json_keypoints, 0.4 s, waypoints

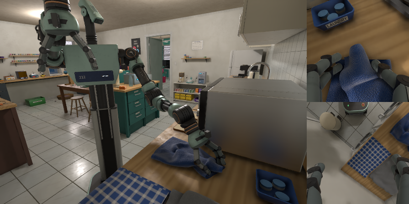R 622 13 1330, 0 0 -100, 0 100 0, 126, tips 0 -75 146, 12 74 147, -12 74 147. L 703 488 933, 60 32 -73, 30 -94 -16, 58, tips 0 35 146, 12 -40 148, -12 -39 147. Camera 1132 167 1347, -94 19 -29, 21 98 -3
{"right": {"points": [622.4, 12.8, 1450.2, 622.2, -60.5, 1330.3, 622.2, 85.6, 1330.1], "thumb": [0.0, -74.9, 145.6], "index": [11.5, 73.6, 146.7], "middle": [-11.5, 73.6, 146.7]}, "left": {"points": [631.1, 450.1, 1021.4, 715.0, 451.7, 927.2, 691.4, 524.6, 939.4], "thumb": [0.0, 35.4, 146.0], "index": [11.5, -39.7, 147.7], "middle": [-11.5, -38.8, 147.4]}}

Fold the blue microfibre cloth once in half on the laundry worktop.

{"right": {"points": [623.3, 13.1, 1449.9, 622.9, -60.3, 1330.1, 622.9, 85.8, 1329.7]}, "left": {"points": [635.7, 442.0, 1018.7, 727.0, 423.3, 923.0, 687.6, 533.3, 936.1], "thumb": [0.0, 60.6, 144.2], "index": [11.5, -51.8, 146.4], "middle": [-11.5, -51.9, 147.0]}}
